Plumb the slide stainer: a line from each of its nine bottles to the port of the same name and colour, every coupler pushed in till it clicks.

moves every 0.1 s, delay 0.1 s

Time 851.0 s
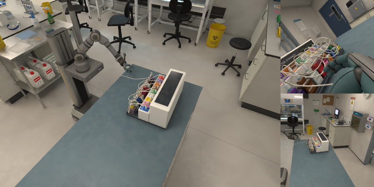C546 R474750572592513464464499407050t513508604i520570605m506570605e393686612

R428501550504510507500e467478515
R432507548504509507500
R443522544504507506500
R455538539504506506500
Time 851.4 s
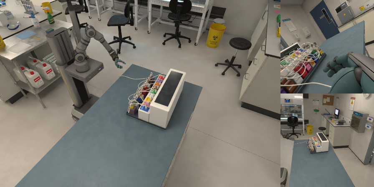C546 R451751587587521456455500411050t513508604i520570605m506570605e383678617

R469557534503504505500
R479571530502503505500
R483578524502504504500
R482578517502506504500
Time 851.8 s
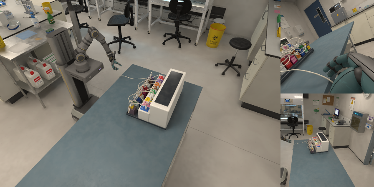C546 R440769599584527453451500413050t513508604i520570605m506570605e386685625

R477571504502512503500
R473562493502517502500
R474547486502519501500
R479532485501517500500
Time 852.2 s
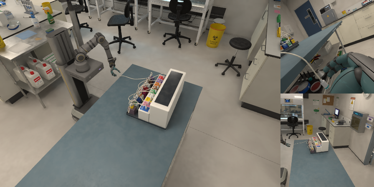C546 R433791600576530443440500420050t513508604i520570605m506570605e396703633

R487517490501511500500
R493508494
hold
hold
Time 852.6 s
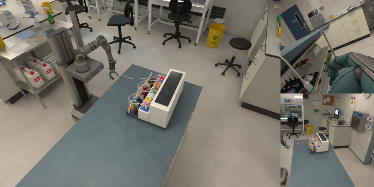C546 R428798597569530434431500428050t513508604i520570605m506570605e400711632

hold
R504499493502500505500
R508499486504501510500
R513500476506501515500
R516502471506501517500
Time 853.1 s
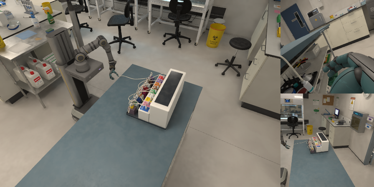C546 R429798596568532434431499428050t513508604i520570605m506570605e401710631

R518505471505500513500
R518509474503500508500
R515510480
R512509485
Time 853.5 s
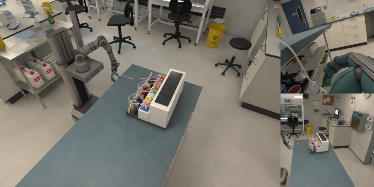C546 R434800587560548436431492428050t513508604i520570605m506570605e403708624

R507505491
hold
hold
R500500499
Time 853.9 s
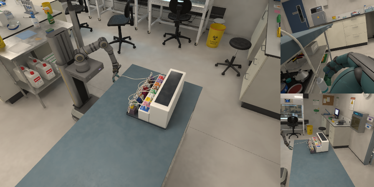C546 R437802583560548436431491429050t513508604i520570605m506570605e405710622

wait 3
R500500499501500501500t500504500i500496500m500497500
R500500498502500502500t500509500i500491500m500491500
R500501497503500502500t500513500i500488500m500488500
R500501497503500502500t500512500i500488500m500488500
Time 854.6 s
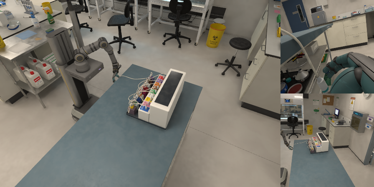C546 R438802583560549436431492428043t513511604i520567605m506567605e405710622

R500501497503500502500t500501500i499500500m500499499
R500500498503500502500t500505499i499498500m500497499
R500500498t500502500i500497500m500497500
Rt500503500i500496500
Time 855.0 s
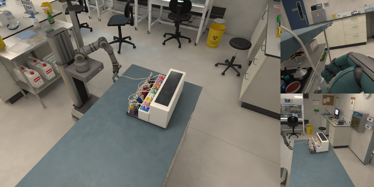C546 R437803582558553438431492428027t513520604i520559605m506559605e405709620

Rt500499500i500501500m499500500
Rt500507499i500497500m500497499
Rt500501500i500499500m500499500
Rt500502500
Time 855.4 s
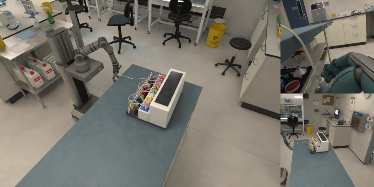C546 R438803582558554439431492428018t513525604i520555605m505555605e405708620

Rt500499501i500499501m500499501
Rt500503500i500496500m500496500
Rt500503500i500495500m500495500
Rt500504500i500494500m500495500
Rt500504500i500495500m500495500
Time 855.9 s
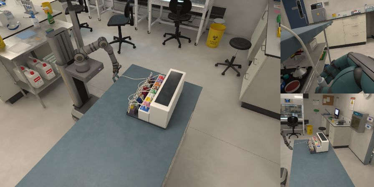C546 R438803582558554439431492428013t513526604i520552605m505551605e405708620

Rt500499500i500494500m500500499
Rt500506498i499497498m500497498
Rt501513496i499496498m500495498
Rt502518494i499495497m499493497
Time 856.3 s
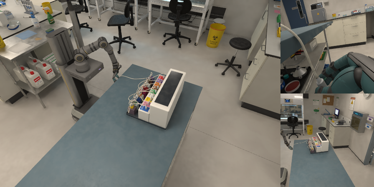C546 R438803582558554439431492428010t513526605i520548606m505549605e405708620

Ri499494497m499493497
Ri499492497m499492496
hold
hold
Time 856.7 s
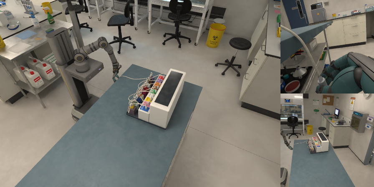C546 R438803582558554439431492428008t513528604i520548605m505549605e405708620

R499496502502500497500
R500492504505501493500
R500483510511501486500e487473501
R501476514515501480500
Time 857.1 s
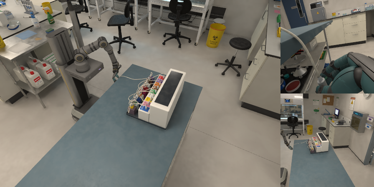C546 R438802583559553439431495428008t513528604i521548605m505549605e404707620

R501470517519500474500
R502465519520500472500
R505459516519498474500
R509451512515495477500
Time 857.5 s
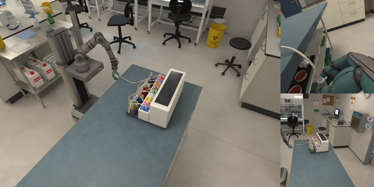C546 R438795588570548447432521430008t513528604i521548605m505549605e397694619

R514441506508491482500
R518433500502489486500
R522427494497489489500
R523425490494492490500
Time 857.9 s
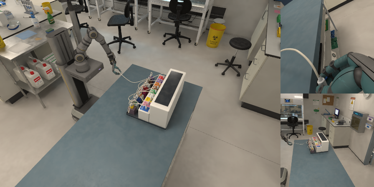C546 R443776592584535460447548430008t513528604i521548605m505549605e385680615

R524425485491498490500
R524426482488503490500
R524429481488506490500
R523433481488506490500
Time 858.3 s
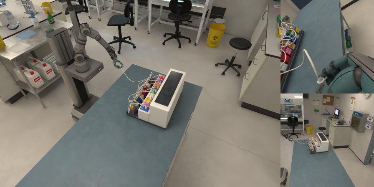C546 R449755589590525463456548424008t513528604i521548605m505549605e373671609

R518446485490506492500
R513461488492504494500
R507477493496503496500
R504489496
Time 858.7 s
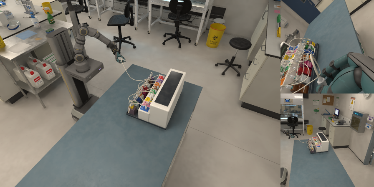C546 R457733583589510455455543421008t513528604i521548605m505549605e370670608

hold
hold
hold
hold
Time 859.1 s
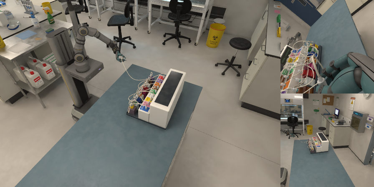C546 R458730582588508453455542421008t513528604i521548605m505549605e370670607

hold
hold
R500501498
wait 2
R500500499
hold
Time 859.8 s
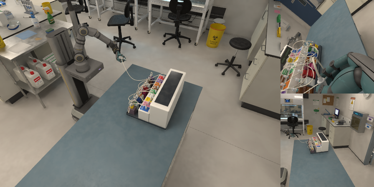C546 R458730582588508454455542421008t513528604i521548605m505549605e370670607

hold
B504502501
B515506502
B531512504
B544517506
B549519507
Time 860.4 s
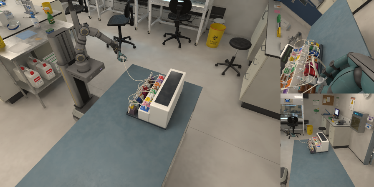C546 R463730582589507454456542421008t513528604i521548605m505549605e376670607

B545518507
B534514505
Rt501516494i497492497m500493497 B518507503
hold
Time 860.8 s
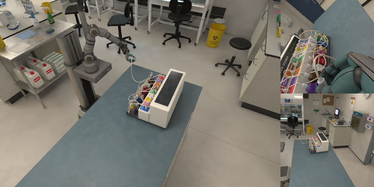C546 R483730582589508456457542420008t513528604i521548605m505549605e394670605

hold
hold
hold
hold
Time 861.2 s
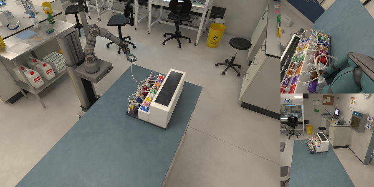C546 R483730581589507456457542420008t513528604i519549605m505549605e396670604

hold
hold
hold
hold
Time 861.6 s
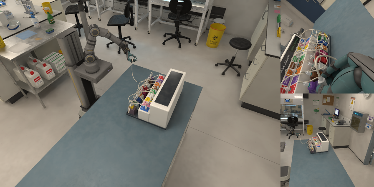C546 R484730582589508456457542420008t513528604i519549605m505549605e396670604

hold
R503497492501498502500
R508494483503496505500
R515489468505493509500
R522485457506491512500
R529482448506490513500
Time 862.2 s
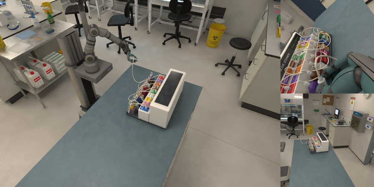C546 R486729578590512459458542420008t513528604i519549605m505549605e394669603

R535480445504491513500
R543478444501493511500
R549478444498495510500
R554478445496496508500
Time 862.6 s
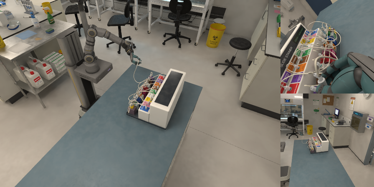C546 R496724562591527469460541418008t513528604i519549605m505549605e394669598

R556479445495497508500
R556483446491495508500
R555489448487493509500
R553498450481489510500
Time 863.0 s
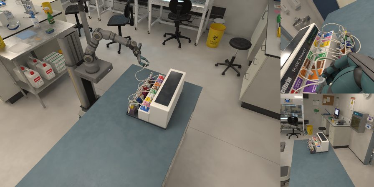C546 R514717545589534471459533415008t513528604i519549605m505549605e407675594

R551506452478486511500
R547517457478485510500
R542526464480487509500
R533535474486491506500
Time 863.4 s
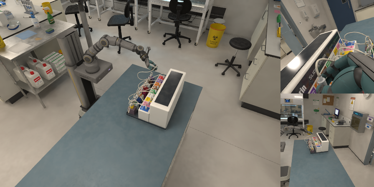C546 R530718529588539475469509405008t513528604i519549605m505549605e421688587

R525539482t500516494
R518539489t501515495i500492497m500492497
R512534493
R507525496
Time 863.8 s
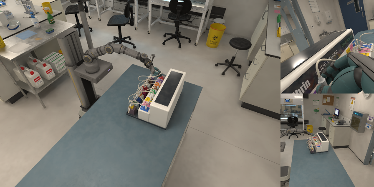C546 R539727523588541477476496403008t513528604i519549605m505549605e430702582

R504517498
hold
R500504499
hold
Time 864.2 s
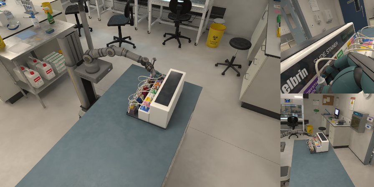C546 R542736521588541477476496403008t513528604i521548605m506549605e432707581

hold
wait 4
R499499500
hold
hold
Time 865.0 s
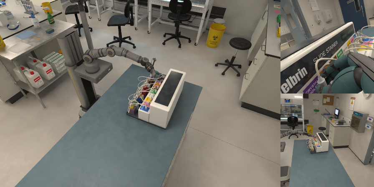C546 R542736521588541477476496403008t513528604i521548605m506549605e432707581

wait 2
R500501499
R499503499
R499505500
R499507500501500500500
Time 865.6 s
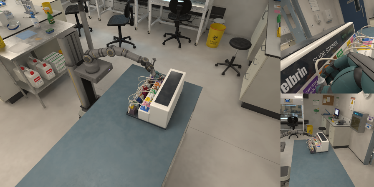C546 R542737521588541477476496403008t513528604i521548605m506549605e432707582

R499507500
R499508499502500501500
R499507499
R499507499
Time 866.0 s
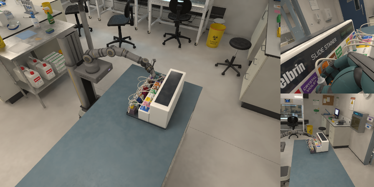C546 R542739522588542477476497403008t513528604i521548605m506549605e432708582

R500506500
R500506500
R500506500
R500505499
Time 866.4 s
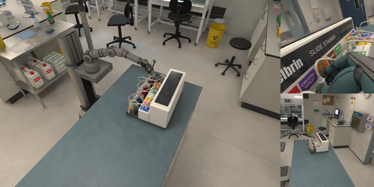C546 R542741522588542477476497403008t513528604i521548605m506549605e432709581

hold
hold
hold
hold
Rt501511496i498496498m499496497
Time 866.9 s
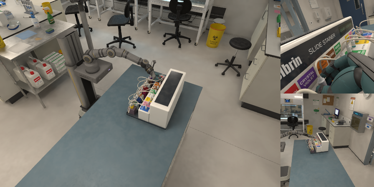C546 R542742522588542477476497403008t513528604i521548605m506549605e433709581

Rt500502499i499503500m499502499
Rt499495500i500507500m500507500
Rt499494500i500507500m500507500
Rt499494501m500506501
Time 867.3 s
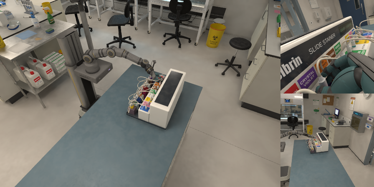C546 R542742522588542477476497403015t513526604i520553605m505553605e433709581

Rm500504501
Rt500497500
R499499500500500499500m500502500
R499498500499499496500e501497507
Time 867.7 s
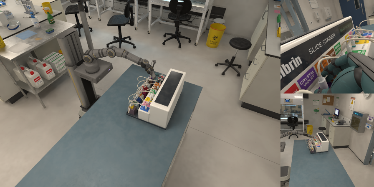C546 R542742522588542477476497403023t513521605i520556605m505557605e433709581

R499497500499499493500t500501500
R498495500499499491500t500501500
R498495500500500490500m500500501
R498496500500500492500t500501500m500499500
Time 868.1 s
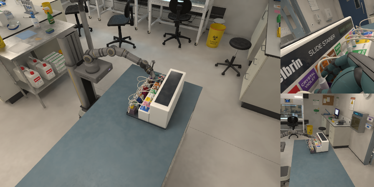C546 R541741522591536478477498403024t513521604i520556605m505558605e433708584

hold
Rt500501500m500498499
Rm500499500
Ri500500501
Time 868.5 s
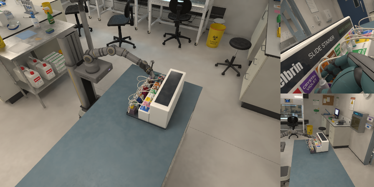C546 R541740522593530478477500403021t513522604i520556605m505556605e433708586

hold
Rt500504500i500496500m500495500
Ri500493500
Rt500504500m500495500
Rt499504500i500494500m500495500
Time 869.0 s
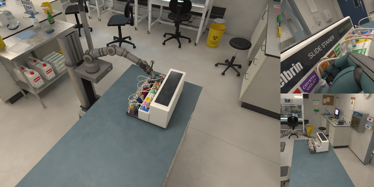C546 R541741522593531478477500403014t513526604i520552606m505553605e433708586

Rt499504500i500493500m500495500
Rt499500500i500493500m500500499
Rt500499500i500493499
Ri500492498
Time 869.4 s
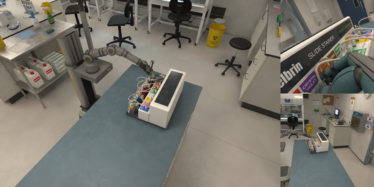C546 R541740522593530478477500403009t513527605i520546606m506551606e433708586

Rt501513496i498493497m499493498
Rt502522492i496490495m499489496
Rt502520493i496492496
Rt502520492i497491496
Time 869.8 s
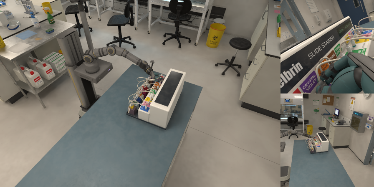C546 R541740522593530478477500403005t513528604i520542605m505549605e433708586

Rt502521492i497490496m500490496
hold
hold
Rt503524490i498487494m499488494
